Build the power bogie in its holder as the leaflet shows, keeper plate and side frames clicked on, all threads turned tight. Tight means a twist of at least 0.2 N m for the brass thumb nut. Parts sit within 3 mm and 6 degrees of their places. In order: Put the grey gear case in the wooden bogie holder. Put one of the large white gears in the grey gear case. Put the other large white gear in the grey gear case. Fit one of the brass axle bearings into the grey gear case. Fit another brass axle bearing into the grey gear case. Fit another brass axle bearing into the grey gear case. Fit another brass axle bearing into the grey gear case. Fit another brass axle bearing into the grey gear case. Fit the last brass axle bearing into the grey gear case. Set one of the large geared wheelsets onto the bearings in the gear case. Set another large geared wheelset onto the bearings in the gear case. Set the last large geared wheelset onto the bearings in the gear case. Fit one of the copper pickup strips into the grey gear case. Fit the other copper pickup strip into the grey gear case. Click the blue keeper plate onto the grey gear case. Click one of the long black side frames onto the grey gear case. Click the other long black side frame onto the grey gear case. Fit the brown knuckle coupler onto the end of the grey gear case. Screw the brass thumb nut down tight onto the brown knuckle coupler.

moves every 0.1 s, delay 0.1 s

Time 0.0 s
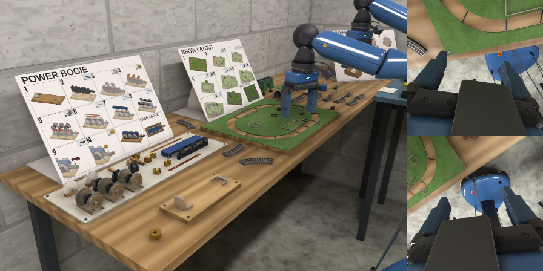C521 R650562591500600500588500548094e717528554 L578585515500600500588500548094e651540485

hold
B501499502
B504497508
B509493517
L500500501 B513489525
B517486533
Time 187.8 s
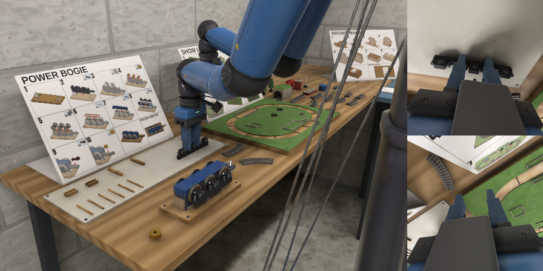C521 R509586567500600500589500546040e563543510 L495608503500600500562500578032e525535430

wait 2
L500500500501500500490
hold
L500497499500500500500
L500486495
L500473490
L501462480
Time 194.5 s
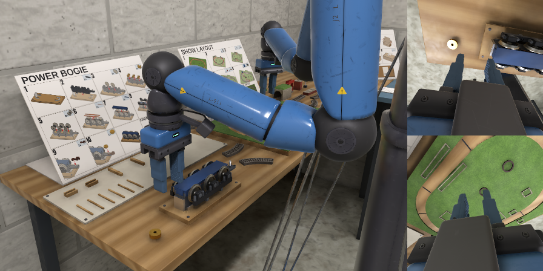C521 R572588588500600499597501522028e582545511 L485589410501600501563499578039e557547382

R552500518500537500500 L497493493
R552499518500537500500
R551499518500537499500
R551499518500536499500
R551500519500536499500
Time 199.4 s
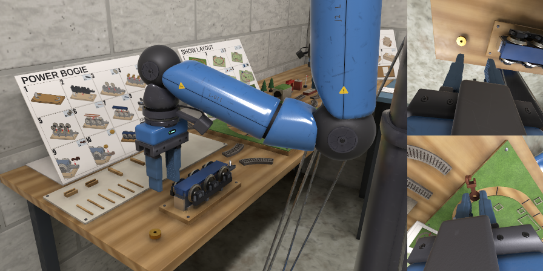C521 R618588602501600500530500405017e596539525 L484586408500600500563500578039e557547382

R444501466499494501500
R445501465499494501500
R446500464500494500500
R446500462500494500500
R448501460499494501500
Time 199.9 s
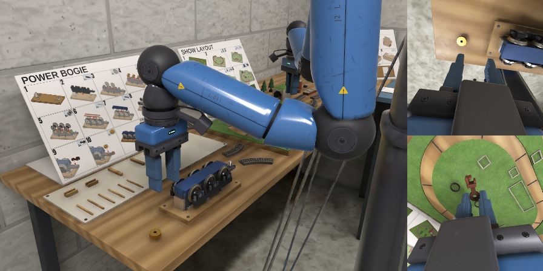C521 R588588584501600501541500409017e585546505 L484586408500600500563500578039e557547382

R450501458499494501500
R451500456500494501500
R453500454500494501500
R455500452499494501500
R457501450499494501500
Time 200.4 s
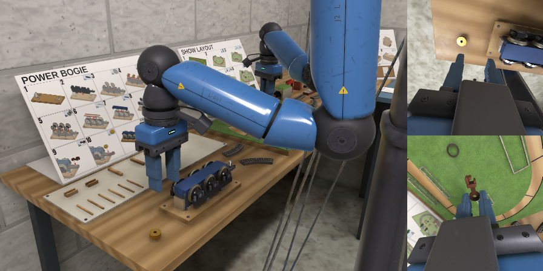C521 R560588561501600501551500414017e584548486 L484586408500600500563500578039e557547382

R460501448499494501500
R462501447499494501500
R465500445499494501500
R468500443499494501500
R471501441499494501500
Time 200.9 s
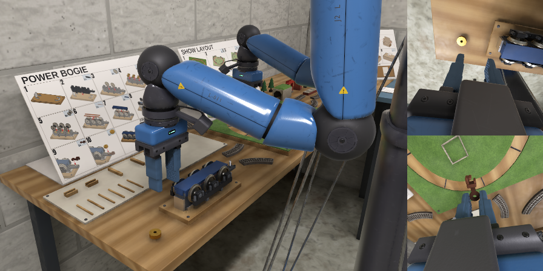C521 R536588529501600501562500421017e596547478 L484586408500600500563500578039e557547382

R474501439499494501500
R478500438499494500500
R482500437499494500500
R485500436499494501500
R488501435498494501500
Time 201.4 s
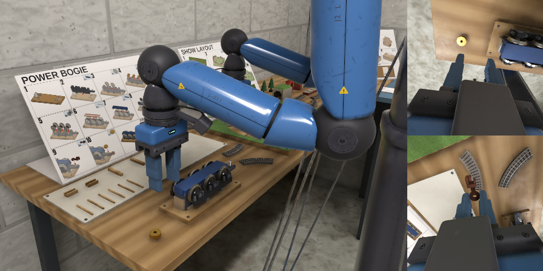C521 R525588499501600501570501428017e601547484 L484586408500600500563500578039e557547382

R491501438498494500500
R494502443499495500500
R497511453499496500500
R498522463499497500500
R499523475499498500500
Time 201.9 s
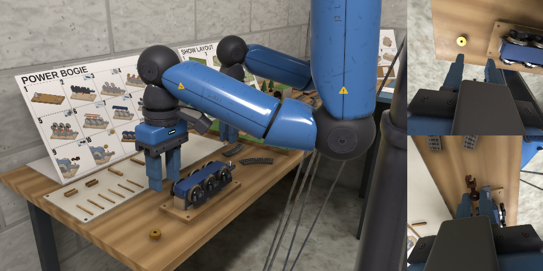C521 R520590467500600501577501436017e595548490 L484586408500600500563500578039e557547382

R500518484
R500511492
hold
hold
hold
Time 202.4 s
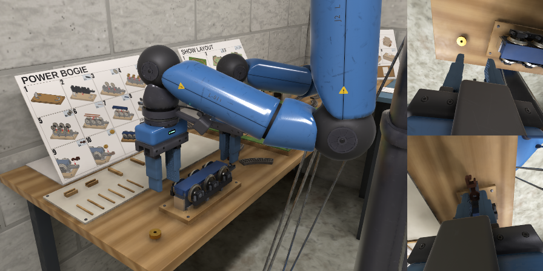C521 R520598459500600500578500437017e593548491 L484586408500600500563500578039e557547382

R499500500499499500500
R499502500
R499503500
R500504500
R500504500
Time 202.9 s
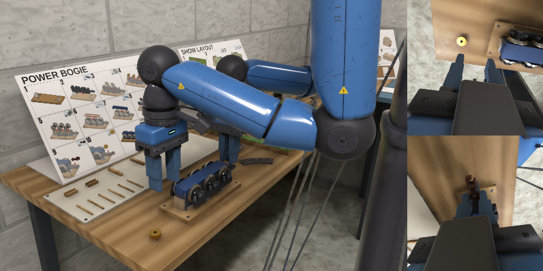C521 R520599459500600499578500438017e593548491 L484586408500600500563500578039e557547382

R500505500
R500505500499500501500
R500505500
R500504500500500500500
R500504500
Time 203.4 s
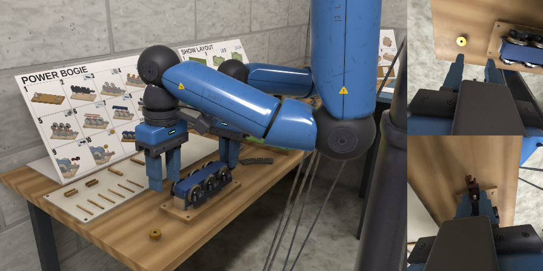C521 R520602459499600498578500438017e594548491 L484586408500600500563500578039e557547382

R500505500
R500505500
R500504500
R500504500
hold
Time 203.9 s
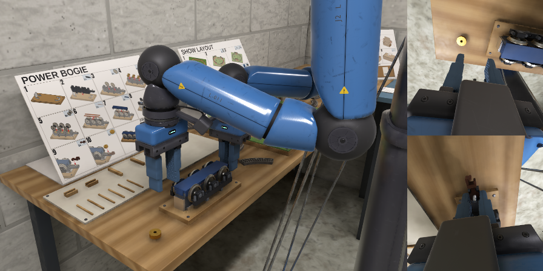C521 R520604459499600499578500438017e594548491 L484586408500600500563500578039e557547382

hold
R500501500500500500510
R500501500500500500506
hold
hold
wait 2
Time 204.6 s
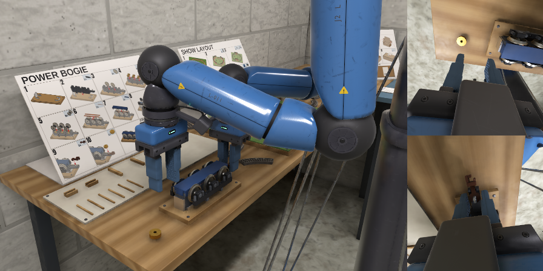C521 R520604459499600499578500438023e594548491 L484586408500600500563500578039e557547382

R500493500 L500502500500498500497
R500480500 L500506500500496500500
R501469502500499500500 L500510499500493500500
R502464505500497500500 L498511497500487500500
R504469511500493500500 L497511496500481500500
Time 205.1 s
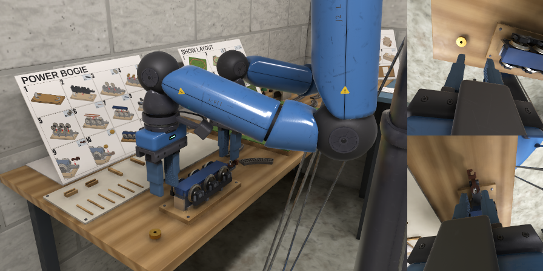C521 R520594460499600499579500439023e594548491 L483590407500600500556500583036e557547382

R507484520500489499500 L497510496500475501500
R511497529501484499517 L497510495500470500500
R515500538501479500500 L496511494500467500500
R518500546501475500500 L495511494500465500500
R520500551501472500500 L496510494500464500500
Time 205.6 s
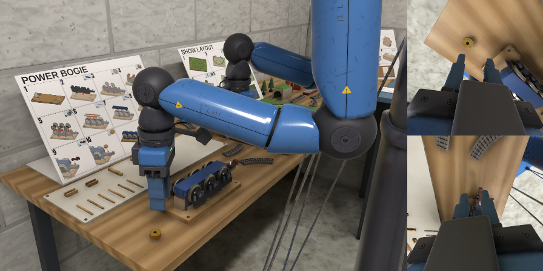C521 R527588478500600499595500470034e605546490 L481597404500600500498500600036e558547383

R520500553501471500500 L496510494500466500500
R519500552501471500500 L496511494500469500500
R519500550501472500500 L496511494499472500500
R518501548501474500500 L497510496499477501500
R516501544501476500500 L498510497500483501500
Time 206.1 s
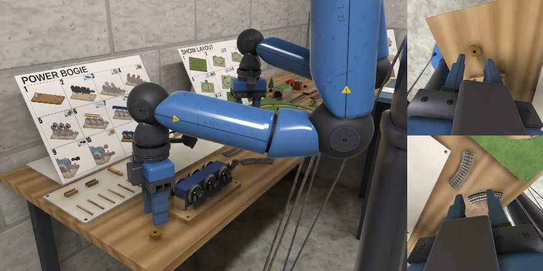C521 R537588503500600498598500518040e611544479 L479602401500600500447500585036e557547384

R513500537502480500500 L499511498500489500500
R510499527502485500500 L499509499500494500500
R506496518501491500500
R504494510501495499500 L500501500
hold
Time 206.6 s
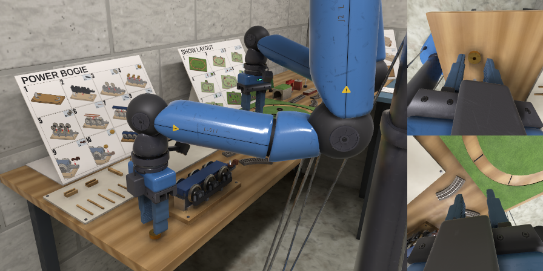C521 R543587518499600499589501545040e605544471 L478606401500600500435500576036e557547384

R500499501
R500500501500500500500
hold
hold
L501505500500498500500
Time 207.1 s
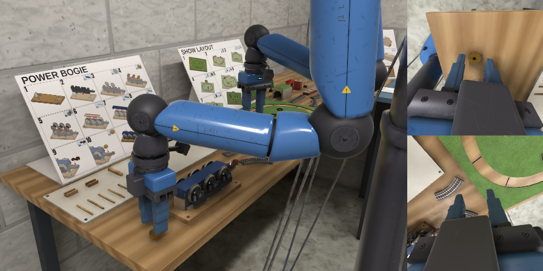C521 R543586519500600500589500547040e605545471 L478606401500600500436500576036e557547384

L501510499500497500500
L500511499
L500509500500499500481
hold
hold
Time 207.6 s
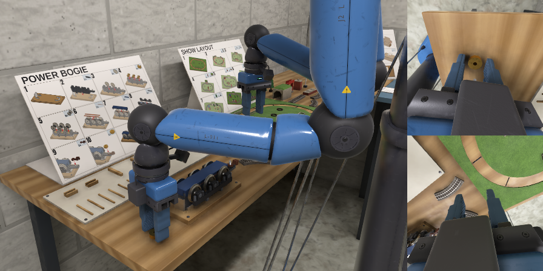C521 R543586519500600500589500546040e605545471 L479611401500600500433500574036e557547384

hold
L500500500
hold
hold
L500500500500500500490
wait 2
L500498500
L500486500
L500473501
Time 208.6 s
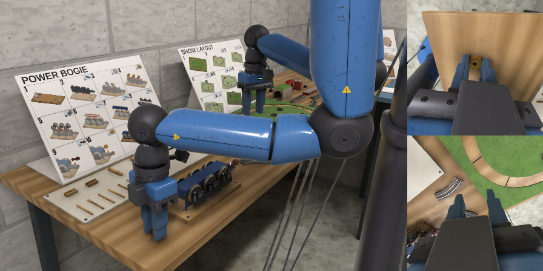C521 R543586519500600500589500546040e605545471 L479611401500600500433500574023e557547384

L503462504
L506457508500499499500
R500499500 L512465516500497499500
L518477526500494500500
L524489535500493500500
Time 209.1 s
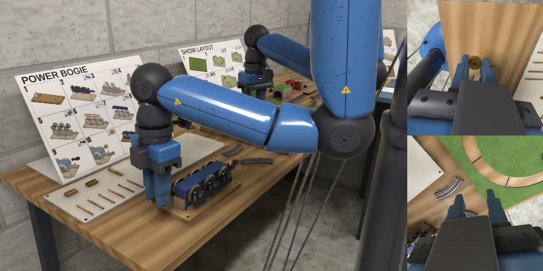C521 R543586519500600500589500546040e605545471 L483591406499600500430500572023e558547382

R500500500 L530497543501492499500
L534500550501490499500
L537500554501489500500
L538500555501488500500
L538501554501488499500
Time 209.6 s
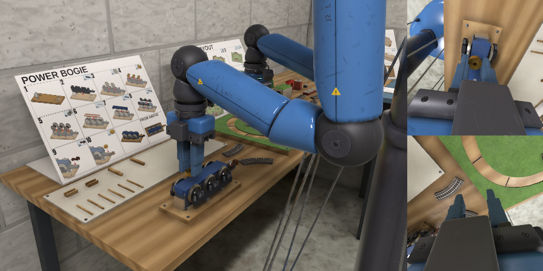C521 R543586519500600500589500546040e605545471 L500589431499600499419499558023e553547375

L536501551501490499500
R500500500 L533501547501491499500
L527507539501492499500
L521513531501493499500
L514516521
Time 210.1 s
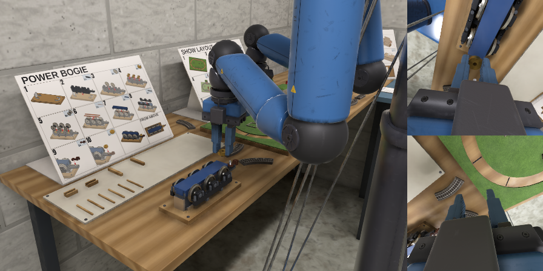C521 R543586519500600500589500546040e605545471 L517590454499600500410499544022e545548382

L508515512500498499500
L504509506
hold
hold
hold
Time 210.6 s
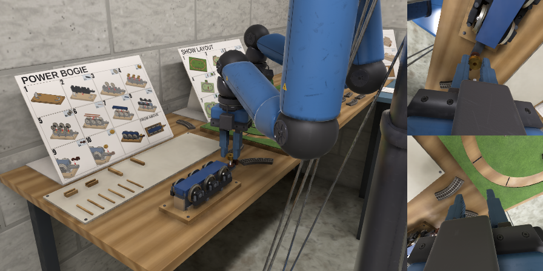C521 R543586519500600500589500546040e605545471 L521596461500600500408500540022e544548385

L500501500500499501500
L500502500500497501500
L500504500
L499505500501499500500
L499505499
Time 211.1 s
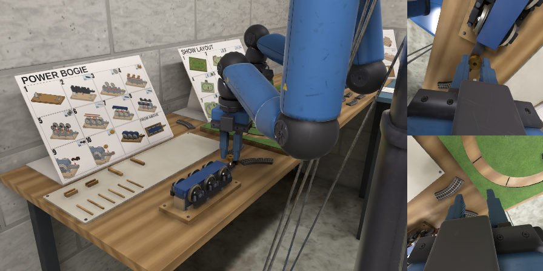C521 R543586519500600500589500546040e605545471 L521598461499600500407499538022e544548385

L500505499
L500506500
L500506500
L500504500
L500500500
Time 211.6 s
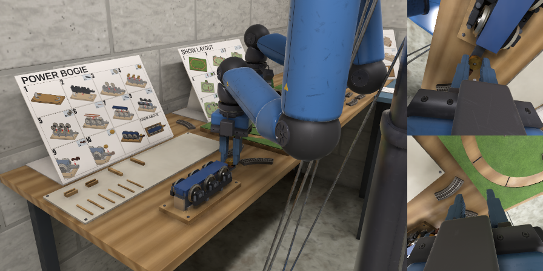C521 R543586519500600500589500546040e605545471 L521600461500600501407499537022e544548384

hold
hold
hold
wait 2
L500500500500516500500
L500500500499533500500
